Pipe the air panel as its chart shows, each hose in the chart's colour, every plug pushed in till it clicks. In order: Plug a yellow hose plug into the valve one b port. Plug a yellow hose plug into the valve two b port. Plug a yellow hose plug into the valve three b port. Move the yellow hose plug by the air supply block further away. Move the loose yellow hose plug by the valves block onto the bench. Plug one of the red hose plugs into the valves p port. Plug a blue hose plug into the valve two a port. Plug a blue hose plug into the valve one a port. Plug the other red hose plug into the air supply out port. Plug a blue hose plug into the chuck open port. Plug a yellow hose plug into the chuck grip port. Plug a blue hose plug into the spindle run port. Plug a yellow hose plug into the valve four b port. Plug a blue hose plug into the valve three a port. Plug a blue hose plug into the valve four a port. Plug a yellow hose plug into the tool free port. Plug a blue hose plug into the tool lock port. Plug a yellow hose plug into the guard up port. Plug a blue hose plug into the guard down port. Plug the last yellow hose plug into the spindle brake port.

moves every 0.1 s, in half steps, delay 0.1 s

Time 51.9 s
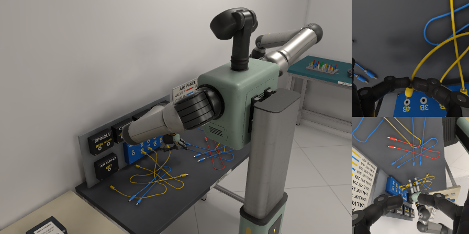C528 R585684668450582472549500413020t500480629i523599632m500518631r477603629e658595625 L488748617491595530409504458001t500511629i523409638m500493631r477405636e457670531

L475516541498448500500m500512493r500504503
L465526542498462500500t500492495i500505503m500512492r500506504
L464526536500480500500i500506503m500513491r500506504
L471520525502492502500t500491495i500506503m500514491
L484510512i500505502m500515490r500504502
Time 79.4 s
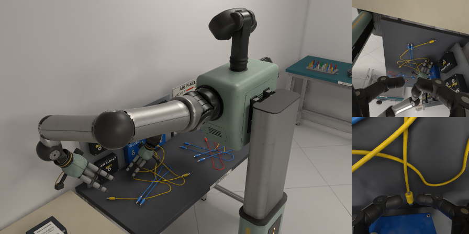C528 R449764603463592513449492414019t500480629i523602629m500516631r477597634e546679621 L419687485532582547417500556016t500518629i523399630m500484631r477397629e463600420

R497484506t500501500r500503498
Rt500501500
Rr500504497
Rr500504496
hold
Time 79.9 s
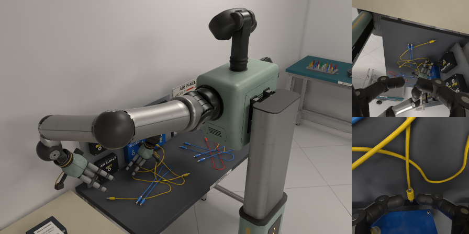C528 R449764603463592514448493415017t500482629i523602629m500516631r477600632e546678621 L419687485532582547417500556016t500518629i523399630m500484631r477397629e463600420

Rr500504497
Rt500501500
hold
R498500504502496498500r500501499
R494516503502494498500
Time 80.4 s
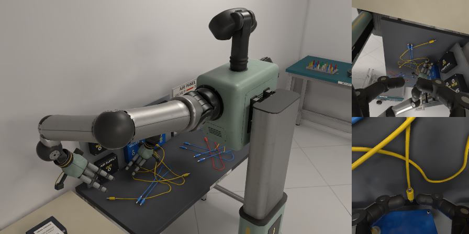C528 R449764603463592514448493415016t500483629i523602629m500516631r477603629e546678621 L419687485532582547417500556016t500518629i523399630m500484631r477397629e463600420

R492524503502494498500t500499500
R494522503
R497516506
hold
Rt500500499
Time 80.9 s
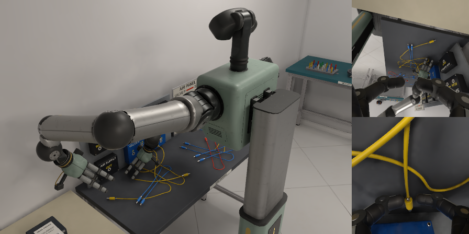C528 R447769603464592515450495413016t500482629i523602629m500516631r477603629e544679618 L419687485532582547417500556016t500518629i523399630m500484631r477397629e462600420

hold
hold
hold
Rt500503501m500497500
Rt500504501m500495500
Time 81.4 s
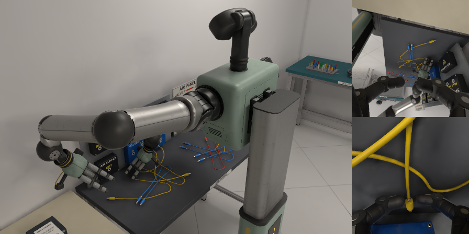C528 R447769603464592515450495413016t500483628i523602629m500516631r477603629e544679618 L419687485532582547417500556016t500518629i523399630m500484631r477397629e463600420

Rt500504501m500495500
Rt500504500m500495500
Rt500504500m500495500
Rt500504500m500495500
Rt500504500m500495500
